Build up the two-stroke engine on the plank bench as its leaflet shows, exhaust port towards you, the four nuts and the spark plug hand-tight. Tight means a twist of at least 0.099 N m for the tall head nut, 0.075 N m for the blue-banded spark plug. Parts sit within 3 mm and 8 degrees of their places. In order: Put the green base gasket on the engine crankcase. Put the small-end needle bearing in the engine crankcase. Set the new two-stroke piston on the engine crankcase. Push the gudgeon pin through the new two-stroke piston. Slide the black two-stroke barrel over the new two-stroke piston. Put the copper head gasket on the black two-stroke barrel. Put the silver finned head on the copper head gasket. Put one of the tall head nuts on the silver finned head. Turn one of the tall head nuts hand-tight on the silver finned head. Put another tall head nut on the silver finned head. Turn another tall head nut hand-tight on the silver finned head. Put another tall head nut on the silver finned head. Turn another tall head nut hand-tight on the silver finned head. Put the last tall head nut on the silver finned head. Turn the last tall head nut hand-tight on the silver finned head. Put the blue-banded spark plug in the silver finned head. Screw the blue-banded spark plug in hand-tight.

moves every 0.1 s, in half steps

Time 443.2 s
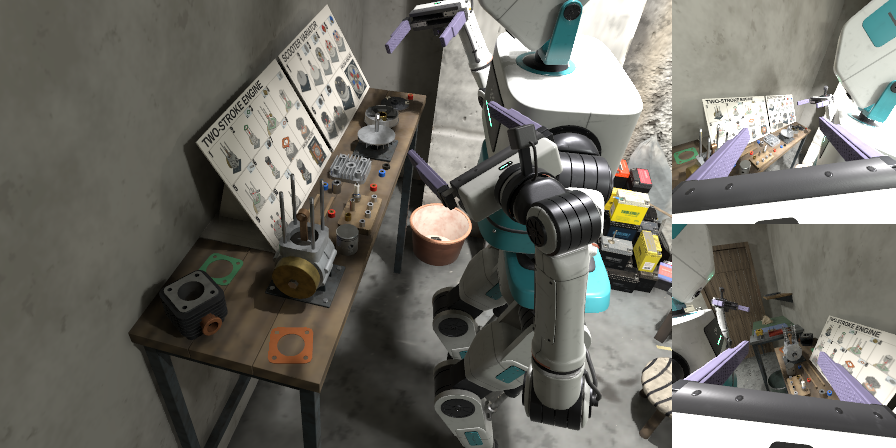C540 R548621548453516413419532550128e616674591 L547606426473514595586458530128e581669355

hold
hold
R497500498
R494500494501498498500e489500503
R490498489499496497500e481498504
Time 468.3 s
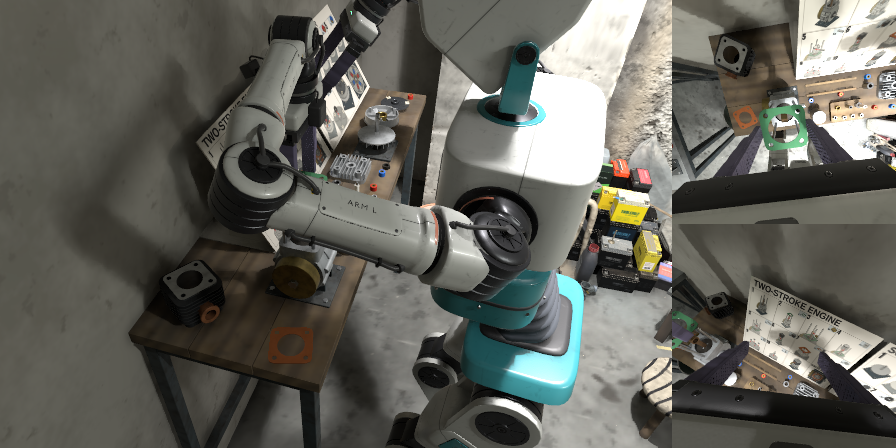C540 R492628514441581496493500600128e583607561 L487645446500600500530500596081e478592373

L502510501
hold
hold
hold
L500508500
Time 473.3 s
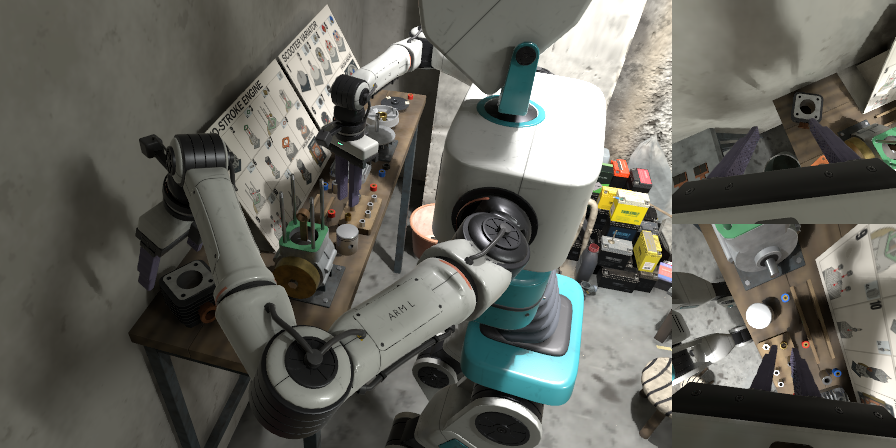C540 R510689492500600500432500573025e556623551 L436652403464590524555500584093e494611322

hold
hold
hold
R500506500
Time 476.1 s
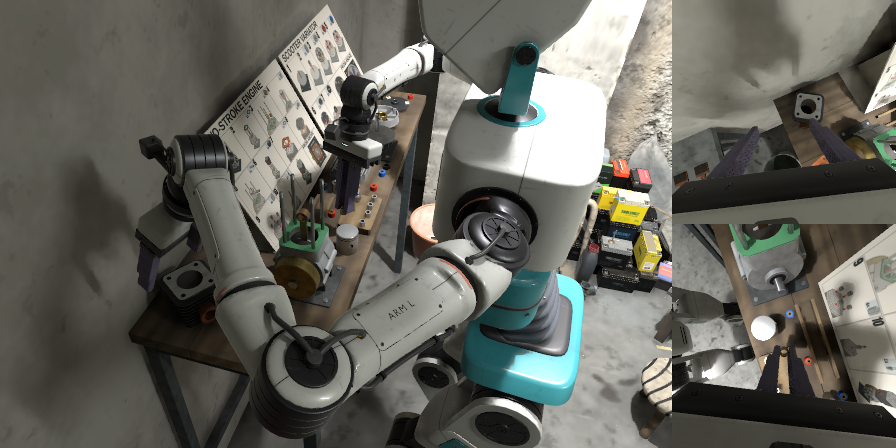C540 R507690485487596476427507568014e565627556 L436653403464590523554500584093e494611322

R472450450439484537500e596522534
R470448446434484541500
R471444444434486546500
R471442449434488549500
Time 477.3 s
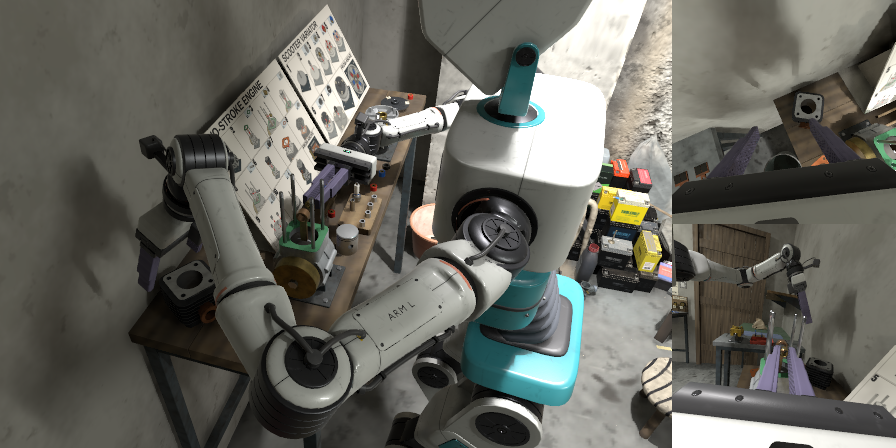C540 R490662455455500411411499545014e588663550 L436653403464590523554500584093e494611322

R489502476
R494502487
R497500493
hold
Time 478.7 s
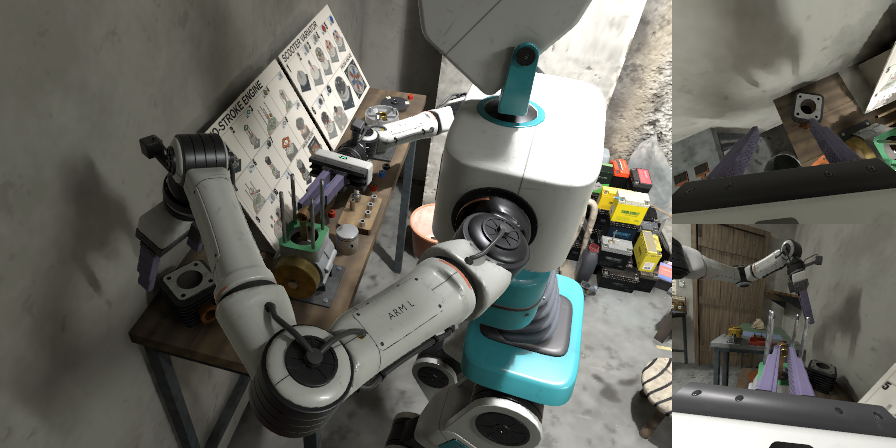C540 R489663450455500411411500545014e584665549 L436653403464590523554500584093e494611322

R503500495500488500500
R501500498498484499500
R498500499500484500500
R498500499500484500500
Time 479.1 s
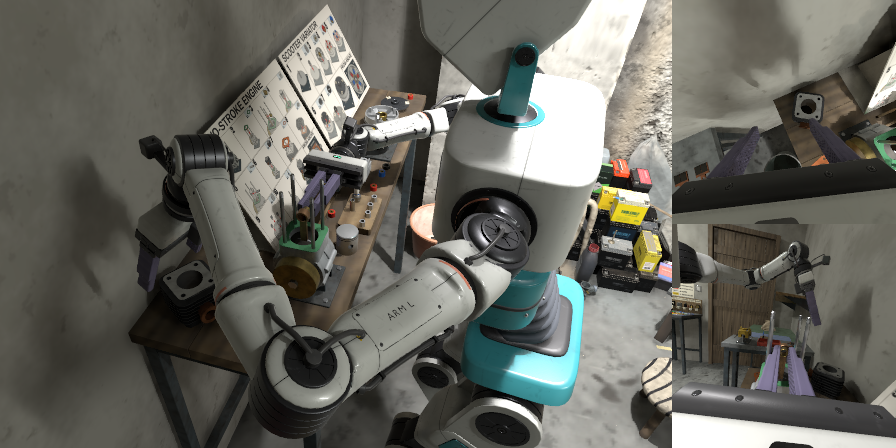C540 R489663450465500407407500535014e579665547 L436653403464590523554500584093e494611322

R498500499500488500500
R498498499500494500500
hold
hold
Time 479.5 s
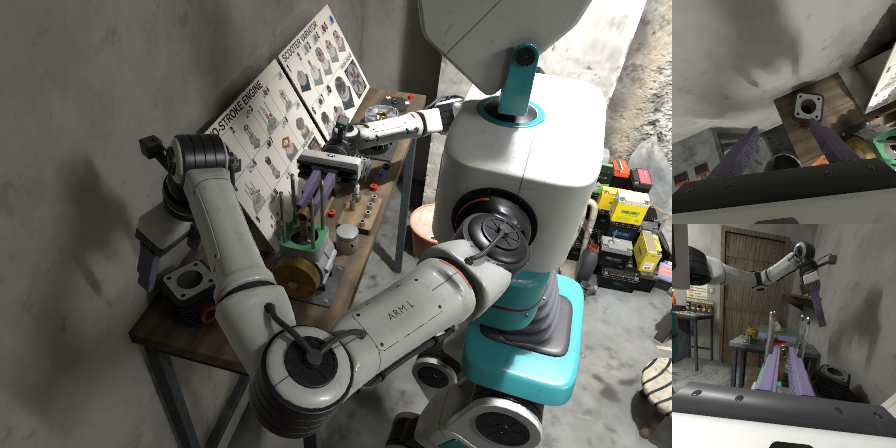C540 R488663449470500405405500530014e576665546 L436653403464590523554500584093e494611322

R500500500500500500500
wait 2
R499500497
R499500494
R497500493
R499500494500500500510
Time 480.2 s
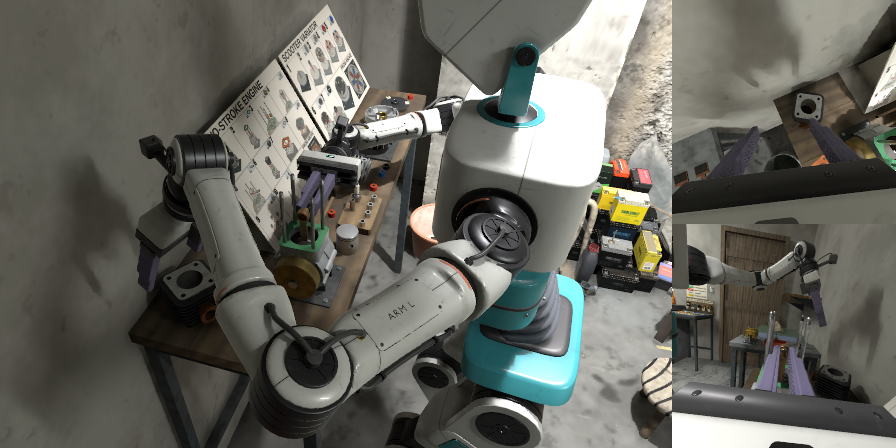C540 R488663449470500404404500530014e576665546 L436653403464590523554500584093e494611322

R499500497500500500507
hold
hold
hold
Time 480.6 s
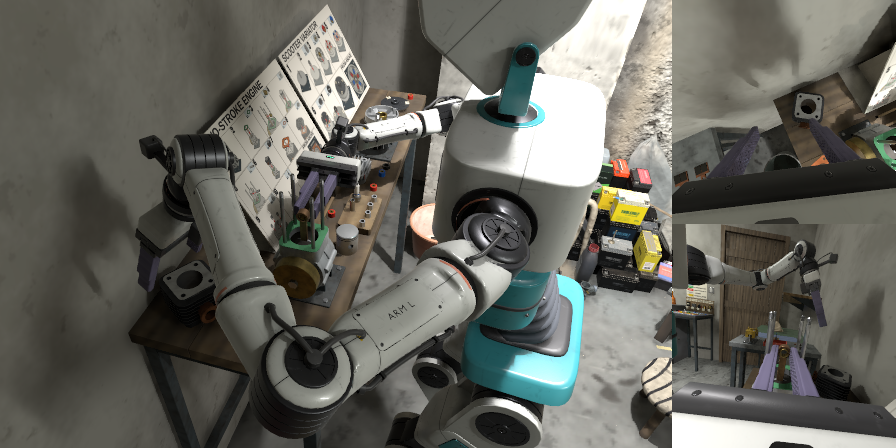C540 R488663448470500404404500530021e575665546 L436653403464590523554500584093e494611322

hold
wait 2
R501500506
R503500511
R503500514
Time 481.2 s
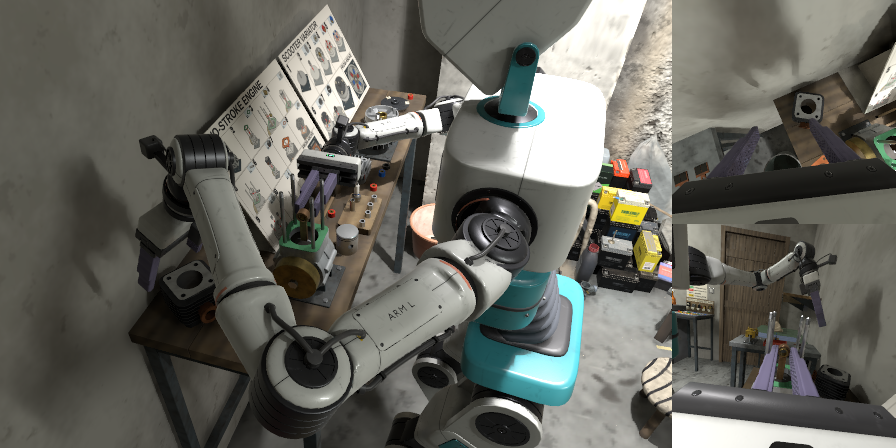C540 R488662450470500405405500530021e576665546 L436653403464590523554500584093e494611322

R504500512
hold
hold
R500500500500500500486
hold
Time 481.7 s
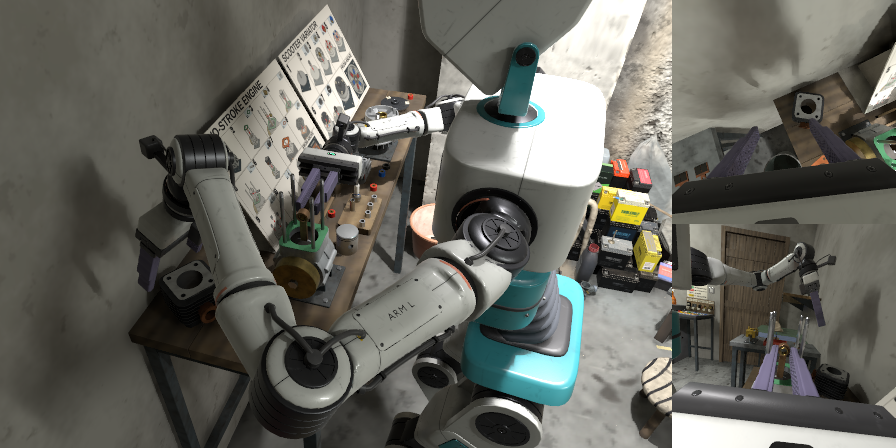C540 R489662451470500405405500530021e577665547 L436653403464590523554500584093e494611322

hold
hold
hold
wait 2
R499500497
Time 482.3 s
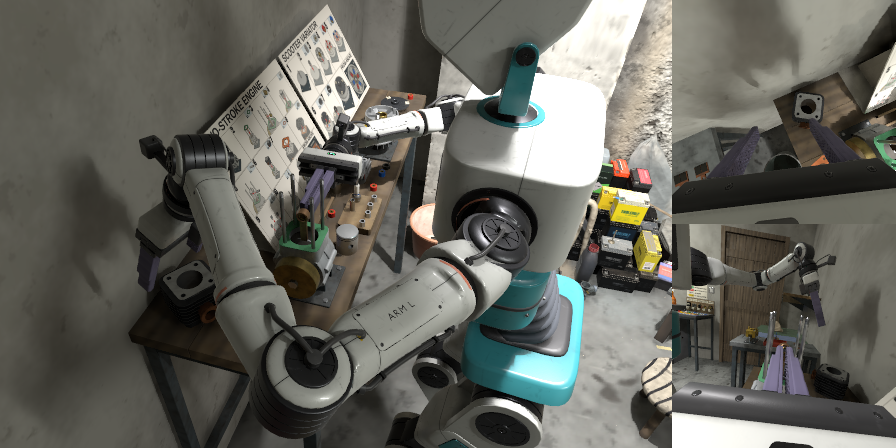C540 R489662451470500405405500530005e577665547 L436653403464590523554500584093e494611322

R499500494
R496500491
R496500488
R497502489
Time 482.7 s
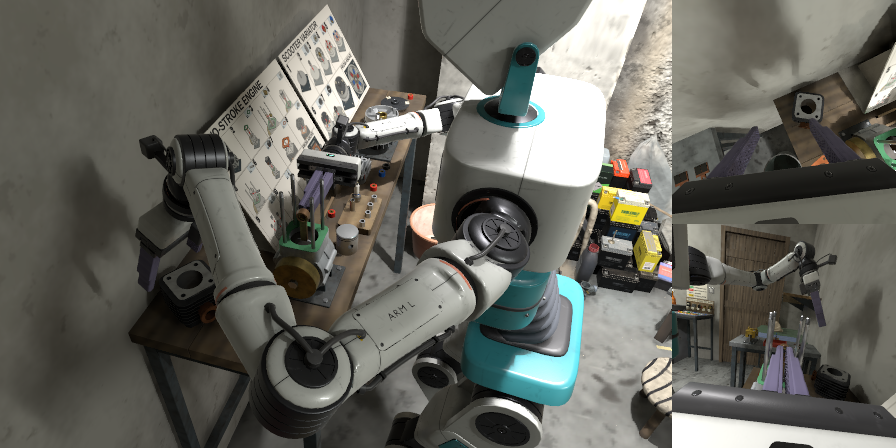C540 R488662449470500404404500530005e576665546 L436653403464590523554500584093e494611322

R498500492
hold
hold
hold
R502500508 L508494510502502501477
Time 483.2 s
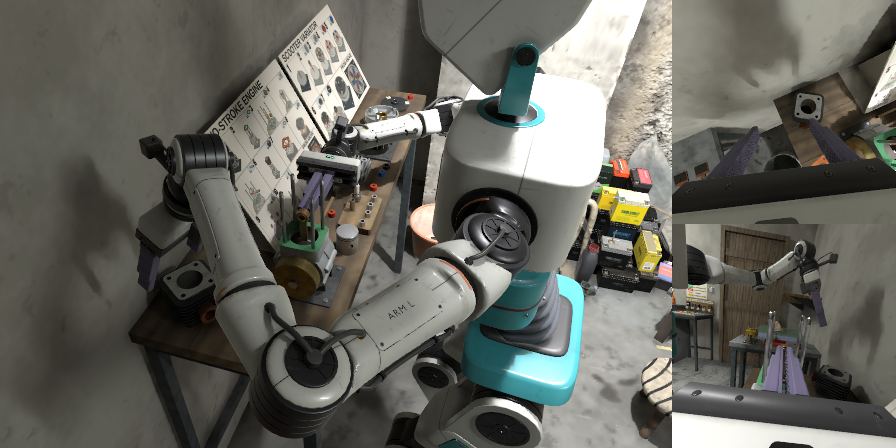C540 R488663448470500404404500530005e575666546 L436653403464590523554500584093e494611322

R506500520 L518486521501504503500
R511500542502500497500 L535474538501508506500
R515500563505502492525 L552464556503510507500
R515498582514506481500 L565458569501512506500
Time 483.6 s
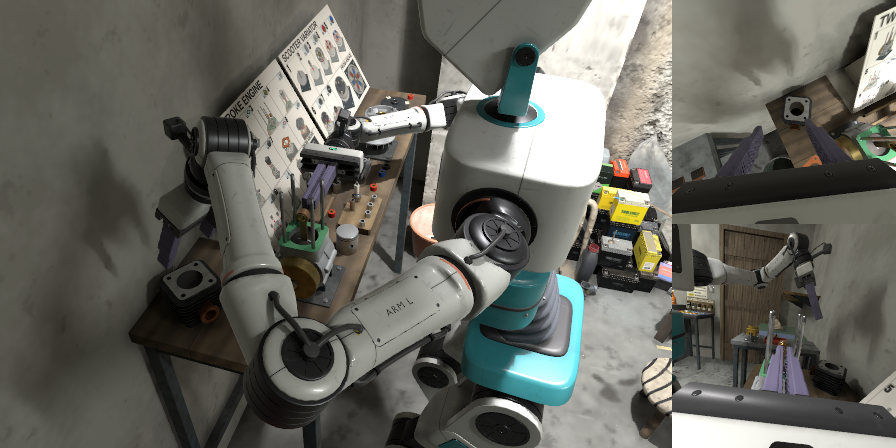C540 R490663457470503405405502531005e580662549 L444647411462589527559501581069e492609325

R513496593525512468500 L574456577499514506500e473464542
R507492601534520453500 L581458581498514503500e471452557
R501492607541528443500 L583460582496514500500
R498490612543538442500 L583466582494514499500
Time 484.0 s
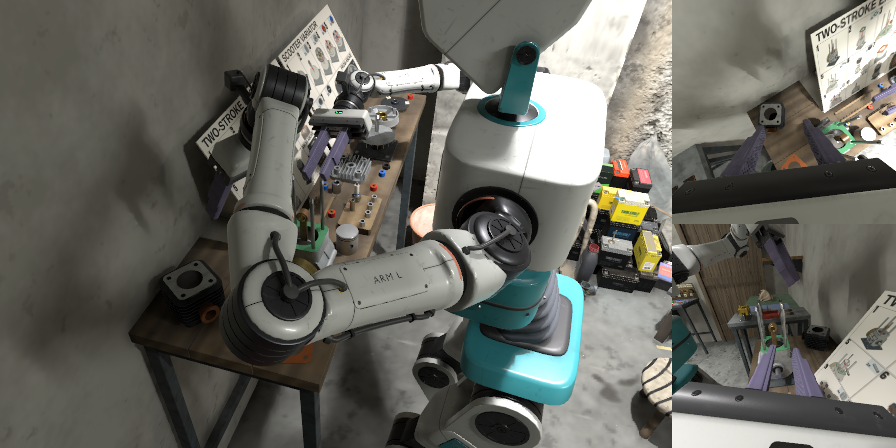C540 R492661479463537415415523547030e588641560 L461638429462588529567505574070e486600337

R500488618544546445500 L583476582490514496500
R500486620542552451500 L585484584490516496500
R500486620541558457500 L586492585492516495500e490452602
R500484620541564464500 L586508582490514494500e496460604
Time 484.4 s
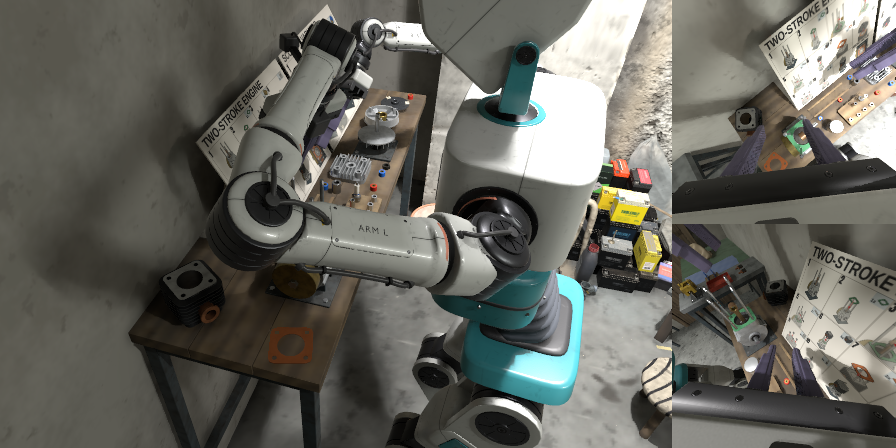C540 R492658505457574449451528583030e591624563 L480634447467591526575508566070e481589359

R502480621541568472500 L582524580490514494500e500474606
R501478612538564481500 L577546574488516493500
R502480595533556488500 L571564568489516491500
R501488567523540493500 L561582557489516488500
